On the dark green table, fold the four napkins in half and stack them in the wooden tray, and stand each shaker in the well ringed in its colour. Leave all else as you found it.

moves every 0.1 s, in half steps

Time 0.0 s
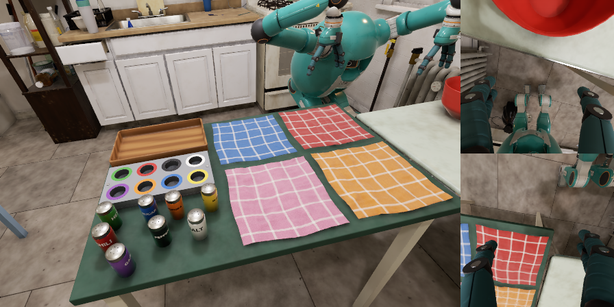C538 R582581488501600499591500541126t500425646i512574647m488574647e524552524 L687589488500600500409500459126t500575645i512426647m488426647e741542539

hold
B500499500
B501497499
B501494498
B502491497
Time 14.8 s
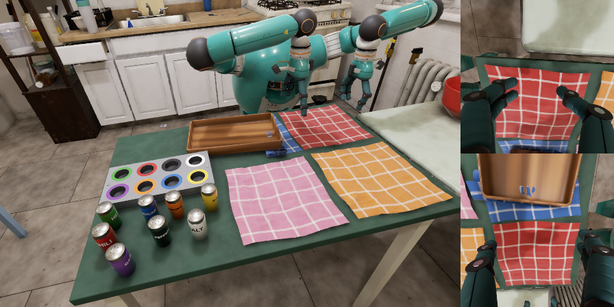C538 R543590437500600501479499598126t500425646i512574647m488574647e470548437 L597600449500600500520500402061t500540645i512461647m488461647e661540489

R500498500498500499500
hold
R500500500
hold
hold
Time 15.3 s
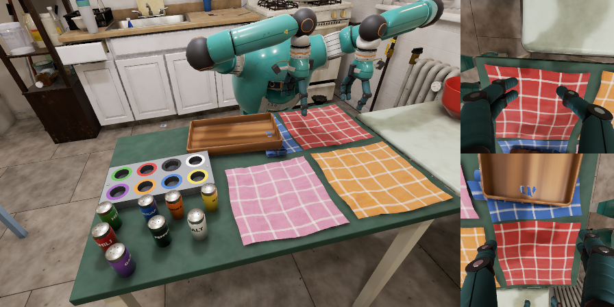C538 R543590437500600500479500598126t500425646i512574647m488574647e469548437 L597600449500600500520500402061t500540645i512461647m488461647e661540489

R488500498500506500500t500507500i500494500m500494500
R478500497500512500500t500512500i500488500m500488500
R472500497500514500500i500489500m500489500
R468500496499516502500t500508499i500490499m500490499
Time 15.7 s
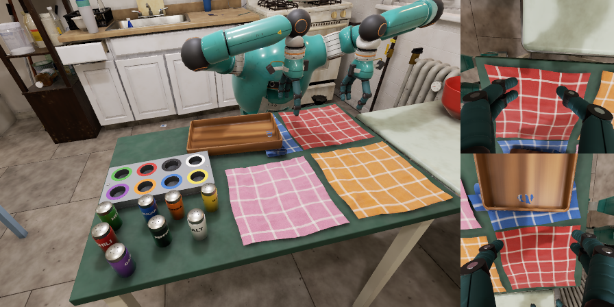C538 R539590437501600500486500599110t500435646i512563647m488563647e465548439 L597599449500600500520500402061t500540645i512461647m488461647e661540489

R462500494499520502500t500507499i500489499m500489499
R458500494500522500500t500506500i500489500m500489500
R456500494500524500500t500506500i500488500m500488500e458498520
R454500493502526501500t500507500i500487500m500487500e456494524
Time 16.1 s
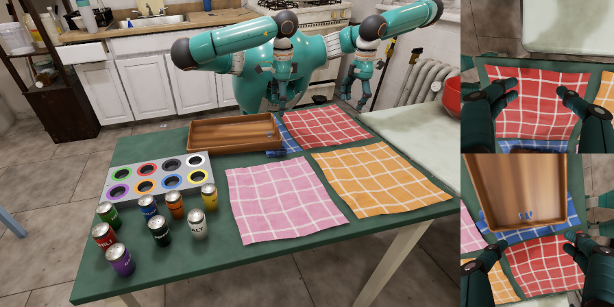C538 R528590435500600500506500600087t500444646i512548647m488548647e457549442 L597600449500600500520500402061t500540645i512461647m488461647e661540489

R449500494502528501500t500508500i500488500m500488500e454500525
R446500493500528500500t500509500i500488500m500488500
R444500492500530500500t500509500i500488500m500488500
R442500491499532502500t500509500i500495500m500495500
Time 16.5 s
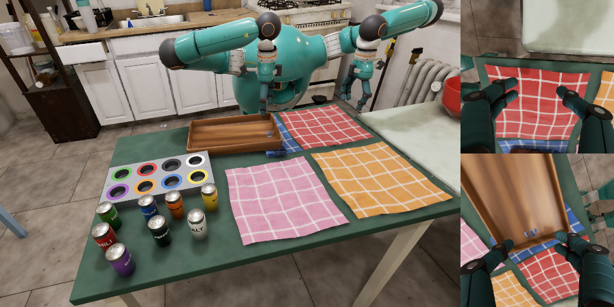C538 R516590433500600500528500596062t500454646i512534647m488534647e446549448 L597599449500600500520500402061t500540645i512461647m488461647e661540489

R440500491499532502500t500509500i500495500m500495500
R438500490500534500500t500510500
R435502491500536500500t500503500i500499500m500499500
R437502492499534502500t500508499i500492499m500492499
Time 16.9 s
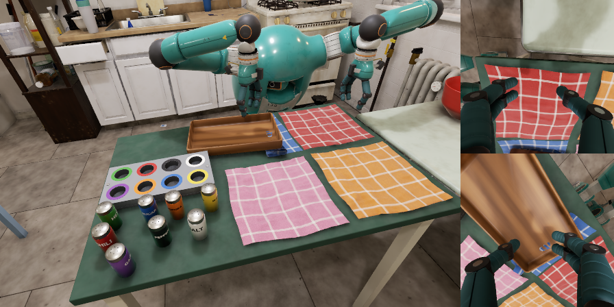C538 R504590432500600500549500587051t500463646i512531647m488531647e436551456 L597599449500600500520500402061t500540645i512461647m488461647e661540489

R437500492499534502500t500504500i500499500m500499500
R436500489500536500500t500503500i500498500m500498500
R436502489500536500500t500502500i500502500m500502500
R435502491500536500500
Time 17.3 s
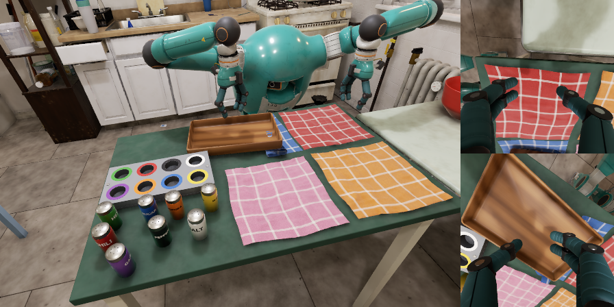C538 R490590429500600500571500571044t500467646i512528646m488528646e427553465 L597600449500600500520500402061t500540645i512461647m488461647e661540489

R437502492499536502500
R439502493499534502500i500501500
R442504491500530500500
R444508492500530500500
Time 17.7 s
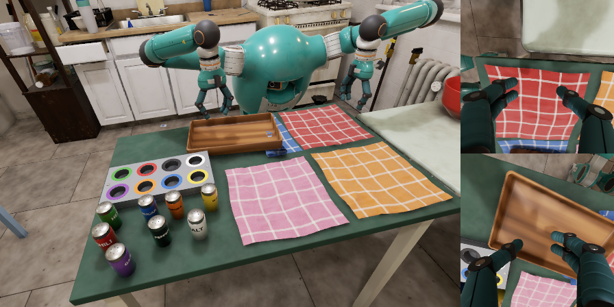C538 R475591427500600500588500547044t500468646i512530646m488530646e421554474 L597600449500600500520500402061t500540645i512461647m488461647e661540489

R447512493500528500500
R449514494500526500500
R451516494499524502500
R454518493499524502500
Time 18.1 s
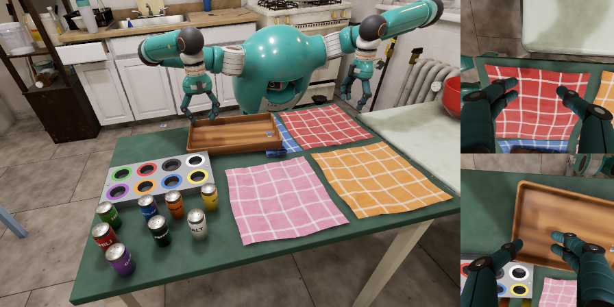C538 R463595426500600500596500529044t500468646i512530646m488530646e418555481 L597600449500600500520500402061t500540645i512461647m488461647e661540489

R458518494500522500500
R462518494500520500500
R466516495500518500500
R472514497500516500500
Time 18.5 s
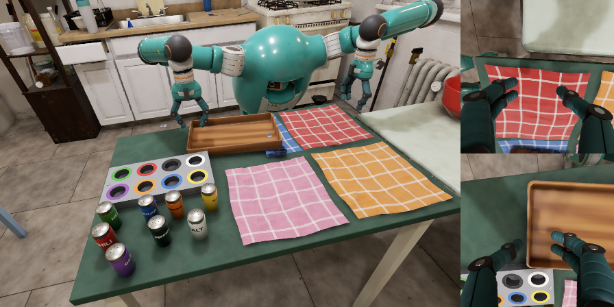C538 R455598425500600500599500514044t500468646i512530646m488530646e416556486 L597600449500600500520500402061t500540645i512461647m488461647e661540489

R473512498499514502500
R478510497499512502500
R488506498
R496502499500502500500
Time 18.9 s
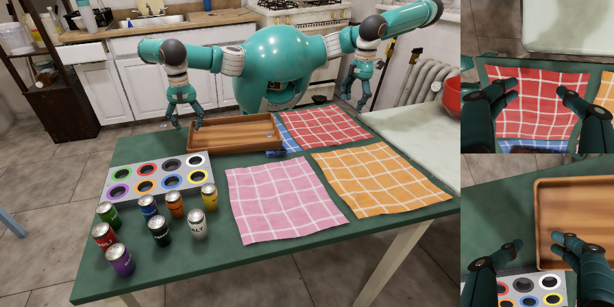C538 R451600424500600500600500507044t500468646i512530646m488530646e415556488 L597600449500600500520500402061t500540645i512461647m488461647e661540489

R500500500
hold
Re499506497
R500506500
R500512500
